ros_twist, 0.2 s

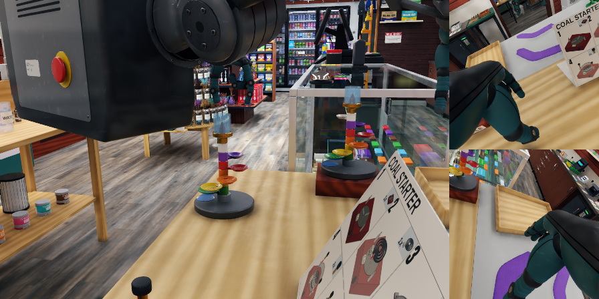R 404 -399 340, 0 0 -100, 100 0 0, 96, tips 15 -12 123, 21 106 124, 4 106 125, -13 107 122. L 337 34 323, -16 -9 -98, -50 86 0, 37, tips 15 -11 124, 15 -82 125, 7 -44 74, -10 -40 66. Base. Camera -326 -595 437, 69 68 -25, 70 -71 -2

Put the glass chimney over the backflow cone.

right_twist: {linear: {x: 0.000, y: 0.000, z: 0.000}, angular: {x: 0.00, y: 0.00, z: 0.00}}
right_gripper: {position: 0.096}
right_thumb: {thumb_x: 0.000, thumb_y: 0.000, thumb_z: 0.000}
right_index: {index_x: 0.000, index_y: 0.000, index_z: 0.000}
right_middle: {middle_x: 0.000, middle_y: 0.000, middle_z: 0.000}
right_ring: {ring_x: 0.000, ring_y: 0.000, ring_z: 0.000}
left_twist: {linear: {x: -0.004, y: -0.003, z: -0.001}, angular: {x: 0.00, y: 0.00, z: 0.00}}
left_gripper: {position: 0.037}
left_thumb: {thumb_x: 0.000, thumb_y: 0.000, thumb_z: 0.000}
left_index: {index_x: 0.000, index_y: 0.000, index_z: 0.000}
left_middle: {middle_x: 0.000, middle_y: 0.000, middle_z: 0.000}
left_ring: {ring_x: 0.000, ring_y: 0.000, ring_z: 0.000}
cmd_vel: {linear: {x: 0.000, y: 0.000}, angular: {z: 0.00}}
